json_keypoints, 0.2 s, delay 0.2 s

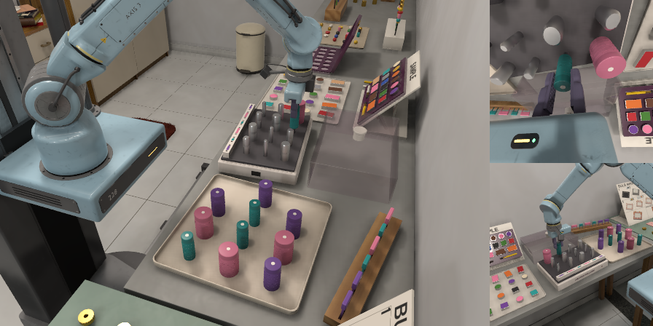R 515 340 116, 0 0 -100, -6 100 0, 22. Camera 692 -574 633, -26 75 -61, 94 33 0
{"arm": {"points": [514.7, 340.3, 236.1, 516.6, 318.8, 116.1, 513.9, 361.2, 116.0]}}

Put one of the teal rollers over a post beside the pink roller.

{"arm": {"points": [514.4, 340.2, 218.3, 515.7, 329.8, 98.3, 514.4, 349.8, 98.3]}}
